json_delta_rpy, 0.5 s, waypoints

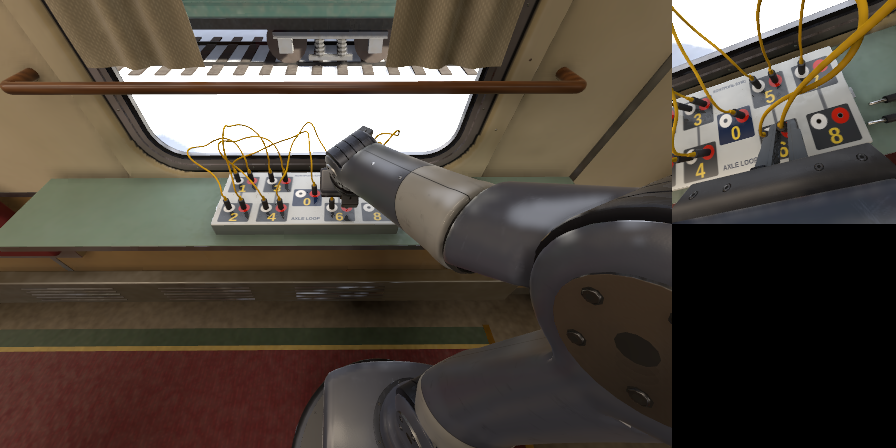R 472 128 93, 57 1 -82, 0 -100 -1, 13. Base. Head 0 50. Camera 18 154 521, 65 0 -76, 0 -100 0

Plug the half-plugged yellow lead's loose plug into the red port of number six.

{"arm": {"position": {"x": 0.1, "y": -0.4, "z": -9.9}, "rotation": {"roll": -0.1, "pitch": 0.0, "yaw": -0.5}, "grip": 0.00}, "base": {"forward": 0.0, "left": 0.2, "turn_left": 0.0}}
